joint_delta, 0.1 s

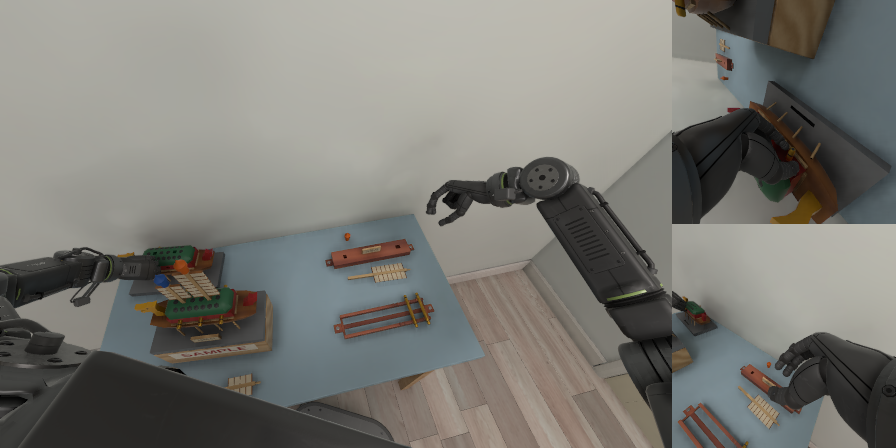R joints 48 34 -42 85 84 -69 0, 550 -98 327, -32 38 -87, 77 64 0, 22, tips 13 22 104, 20 57 106, 5 57 105, -8 33 56, -18 33 50. L joints 19 71 -71 47 -8 37 9, 357 628 83, 43 42 -80, -33 90 30, 9, tips 12 -24 104, 13 -55 105, 6 -36 59, -9 -35 53, -18 -33 49. Torso joints 925. Base. Head 15 52. Camera 126 21 787, 59 15 -79, 25 -97 0

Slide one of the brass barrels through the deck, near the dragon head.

R500500500500500500500499t500500500i500501500r500500500l500500500 L498503501506502497500501t500500500i500499500m499499501r500500501l500500500 B500500500
